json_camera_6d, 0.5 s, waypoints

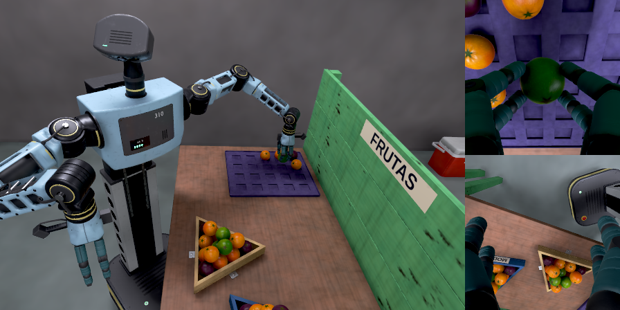R -323 229 674, -8 81 58, -44 -55 71, 112, tips 19 -66 131, 19 66 131, -19 66 131, -19 -66 131. L 257 1 1446, -7 81 59, 6 59 -80, 34, tips 19 25 131, 19 -25 131, -19 -26 131, -19 25 131. Base. Camera 928, 8 -81 -58
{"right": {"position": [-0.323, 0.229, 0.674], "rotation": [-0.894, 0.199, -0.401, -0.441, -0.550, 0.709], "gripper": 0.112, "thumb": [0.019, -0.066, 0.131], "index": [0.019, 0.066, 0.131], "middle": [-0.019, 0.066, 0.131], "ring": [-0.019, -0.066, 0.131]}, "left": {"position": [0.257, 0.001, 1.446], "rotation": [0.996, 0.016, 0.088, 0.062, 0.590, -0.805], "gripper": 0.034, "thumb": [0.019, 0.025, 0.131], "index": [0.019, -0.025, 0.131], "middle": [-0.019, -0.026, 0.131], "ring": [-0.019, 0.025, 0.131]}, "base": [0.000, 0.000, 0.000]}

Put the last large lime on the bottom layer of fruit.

{"right": {"position": [-0.323, 0.230, 0.674], "rotation": [-0.894, 0.199, -0.401, -0.441, -0.550, 0.709], "gripper": 0.112, "thumb": [0.019, -0.066, 0.131], "index": [0.019, 0.066, 0.131], "middle": [-0.019, 0.066, 0.131], "ring": [-0.019, -0.066, 0.131]}, "left": {"position": [0.195, 0.033, 1.333], "rotation": [0.976, 0.106, -0.190, -0.216, 0.600, -0.771], "gripper": 0.018, "thumb": [0.019, 0.020, 0.130], "index": [0.019, -0.016, 0.129], "middle": [-0.019, -0.017, 0.129], "ring": [-0.019, 0.017, 0.129]}, "base": [0.000, 0.000, 0.000]}
